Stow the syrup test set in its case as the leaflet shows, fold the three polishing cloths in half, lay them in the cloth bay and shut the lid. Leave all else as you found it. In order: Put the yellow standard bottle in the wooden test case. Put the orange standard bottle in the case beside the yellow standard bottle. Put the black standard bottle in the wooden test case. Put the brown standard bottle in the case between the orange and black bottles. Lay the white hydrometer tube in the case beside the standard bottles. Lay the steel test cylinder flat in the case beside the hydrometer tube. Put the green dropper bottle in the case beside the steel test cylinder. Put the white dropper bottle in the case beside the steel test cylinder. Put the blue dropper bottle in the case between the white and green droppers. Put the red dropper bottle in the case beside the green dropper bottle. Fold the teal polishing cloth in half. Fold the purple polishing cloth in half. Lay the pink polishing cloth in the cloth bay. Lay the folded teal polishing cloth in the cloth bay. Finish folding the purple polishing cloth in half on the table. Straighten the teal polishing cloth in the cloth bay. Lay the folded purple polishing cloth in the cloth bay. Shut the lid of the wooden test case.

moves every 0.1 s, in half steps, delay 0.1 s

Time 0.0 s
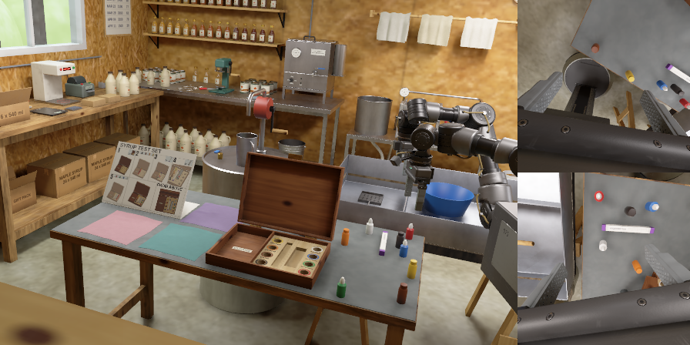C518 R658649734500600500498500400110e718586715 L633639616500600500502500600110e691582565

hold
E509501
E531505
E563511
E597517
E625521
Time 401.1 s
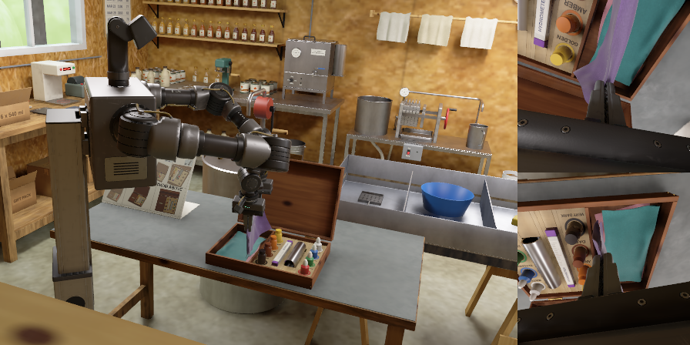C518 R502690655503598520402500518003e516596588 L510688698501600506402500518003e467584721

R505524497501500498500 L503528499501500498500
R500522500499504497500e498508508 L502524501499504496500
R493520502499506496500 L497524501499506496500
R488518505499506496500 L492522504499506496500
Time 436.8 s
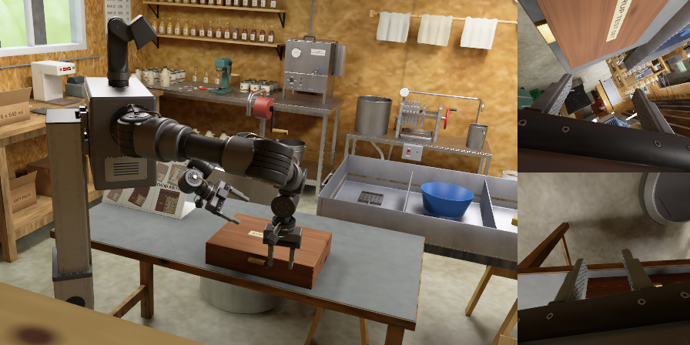C518 R528682580501600508402500518050e512582524 L497670652586550507528441575086e448636721

hold
hold
hold
hold
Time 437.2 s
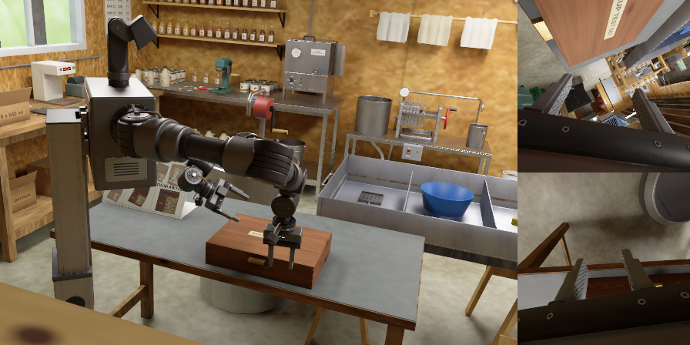C518 R528682580501600508402500518050e512582524 L497668653587549506528441576086e448635722

hold
hold
hold
hold
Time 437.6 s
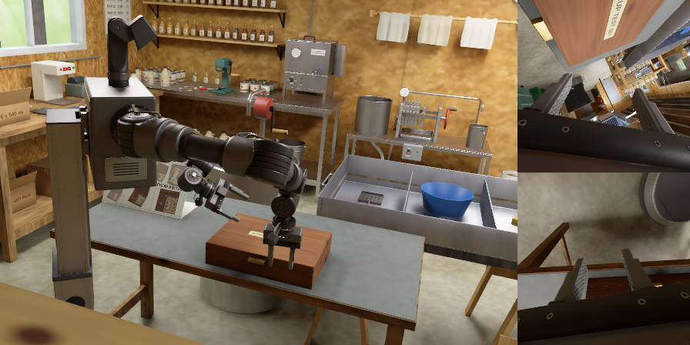C518 R528682580501600508402500518050e512582524 L497668653587549506528441576086e448635722

hold
hold
hold
hold
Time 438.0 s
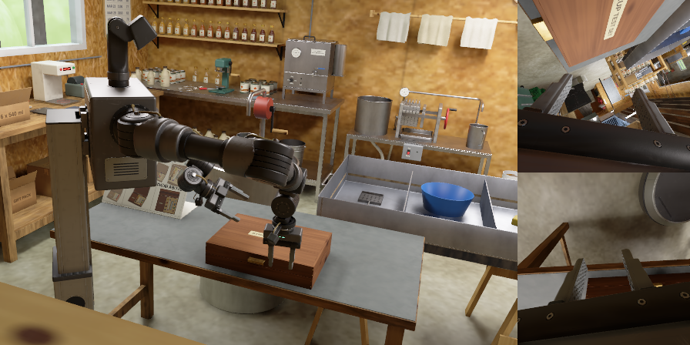C518 R528682580501600508402500518050e512582524 L497668653587549506528441576086e448635722

done
